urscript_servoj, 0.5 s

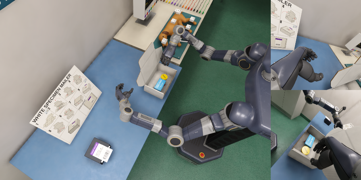R joints 23 59 -32 69 75 -104 -61, 535 -115 934, -1 10 -99, -1 99 10, 26, tips 15 27 124, 21 67 125, 4 68 125, -13 68 122, -28 70 109. L joints 38 61 -38 46 94 -67 8, 683 232 960, 0 -90 -43, -100 -3 6, 58, tips 15 -10 125, 21 -83 125, 4 -84 125, -13 -84 122, -27 -86 109. Torso joints 517. Base. Camera 359 682 1923, 24 -42 -88, -87 -50 0
servoj([0.3941, 1.0221, -0.5624, 1.2118, 1.3092, -1.8131, -1.0716]) # right
rq_move(187) # right
set_thumb([0.015, 0.027, 0.124]) # right
set_index([0.021, 0.067, 0.125]) # right
set_middle([0.004, 0.068, 0.125]) # right
set_ring([-0.013, 0.068, 0.122]) # right
set_little([-0.028, 0.070, 0.109]) # right
servoj([0.6584, 1.0640, -0.6617, 0.8081, 1.6400, -1.1662, 0.1386]) # left
rq_move(101) # left
set_thumb([0.015, -0.010, 0.125]) # left
set_index([0.021, -0.083, 0.125]) # left
set_middle([0.004, -0.084, 0.125]) # left
set_ring([-0.013, -0.084, 0.122]) # left
set_little([-0.027, -0.086, 0.109]) # left
set_torso([0.517])
set_base([0.000, 0.000, 0.0000])

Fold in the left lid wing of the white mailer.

rq_move(186) # right
set_thumb([0.015, 0.026, 0.124]) # right
set_index([0.021, 0.068, 0.125]) # right
set_middle([0.004, 0.067, 0.125]) # right
servoj([0.5789, 1.0845, -0.5845, 0.6518, 1.7337, -1.1671, -0.0142]) # left
rq_move(100) # left
set_middle([0.004, -0.083, 0.125]) # left
set_base([0.000, 0.000, -0.0001])
